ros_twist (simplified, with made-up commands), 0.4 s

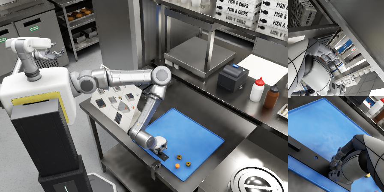R -146 -557 895, 0 0 -100, 50 -86 0, 6, tips 17 39 135, 26 62 136, 7 61 136, -11 43 71. L 700 -58 1210, -7 -78 62, 2 63 78, 50, tips 13 -17 134, 26 -84 135, 7 -84 135, -11 -44 71. Base. Camera -1048 -313 2113, 75 -15 -65, -23 -97 -5

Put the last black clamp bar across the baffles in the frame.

right_twist: {linear: {x: 0.000, y: -0.002, z: 0.007}, angular: {x: 0.00, y: 0.00, z: 0.00}}
right_gripper: {position: 0.000}
right_thumb: {thumb_x: 0.003, thumb_y: 0.036, thumb_z: -0.014}
right_index: {index_x: -0.004, index_y: -0.017, index_z: -0.007}
right_middle: {middle_x: -0.002, middle_y: -0.015, middle_z: -0.008}
right_ring: {ring_x: 0.000, ring_y: 0.000, ring_z: -0.004}
left_twist: {linear: {x: 0.000, y: 0.000, z: 0.000}, angular: {x: 0.00, y: 0.00, z: 0.00}}
left_gripper: {position: 0.050}
left_thumb: {thumb_x: 0.000, thumb_y: 0.000, thumb_z: 0.000}
left_index: {index_x: 0.000, index_y: 0.000, index_z: 0.000}
left_middle: {middle_x: 0.000, middle_y: 0.000, middle_z: 0.000}
left_ring: {ring_x: 0.000, ring_y: 0.000, ring_z: 0.000}
cmd_vel: {linear: {x: 0.000, y: 0.000}, angular: {z: 0.000}}
